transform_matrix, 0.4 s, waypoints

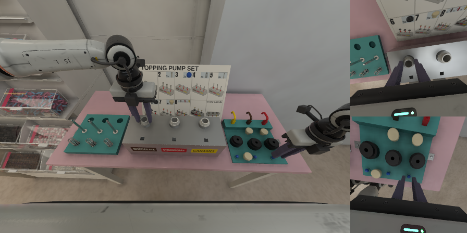R 320 -436 30, 0 0 -100, -2 -100 0, 23. L 432 127 130, 0 0 -100, -3 -100 0, 39. Base. Head 0 52. Camera 145 0 514, 61 0 -79, 0 -100 0
right matrix: 1.000 -0.023 -0.002 0.320 -0.023 -1.000 0.002 -0.436 -0.002 -0.002 -1.000 0.030; gripper: 0.023
left matrix: 1.000 -0.029 0.001 0.432 -0.029 -1.000 -0.001 0.127 0.001 0.001 -1.000 0.130; gripper: 0.039
base: 0.000 0.000 0.000
head: 0.001 0.909

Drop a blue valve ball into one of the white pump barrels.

right matrix: 1.000 -0.023 -0.002 0.321 -0.023 -1.000 0.002 -0.436 -0.002 -0.002 -1.000 0.018
left matrix: 1.000 -0.029 0.000 0.432 -0.029 -1.000 -0.001 0.128 0.000 0.001 -1.000 0.130; gripper: 0.040
head: 0.002 0.909
